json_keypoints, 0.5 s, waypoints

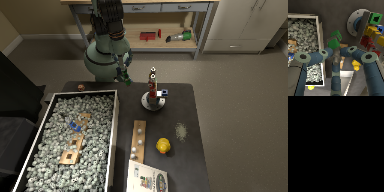R 264 -211 330, 2 -2 -100, 100 8 2, 18, tips 0 -16 146, 15 9 146, -16 9 146. Base. Camera 640 -603 802, -34 49 -81, 86 51 -5
{"arm": {"points": [260.9, -209.1, 450.4, 244.8, -212.9, 330.1, 282.6, -209.8, 330.9], "thumb": [0.0, -15.6, 146.3], "index": [14.8, 8.8, 146.0], "middle": [-15.6, 9.1, 146.1]}, "base": [0.0, 0.0, 0.000]}

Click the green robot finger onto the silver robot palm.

{"arm": {"points": [311.1, -131.3, 463.2, 306.0, -141.0, 343.1, 324.5, -126.6, 343.5], "thumb": [0.0, -4.9, 141.3], "index": [2.7, 0.2, 139.1], "middle": [-1.8, 1.1, 138.2]}}
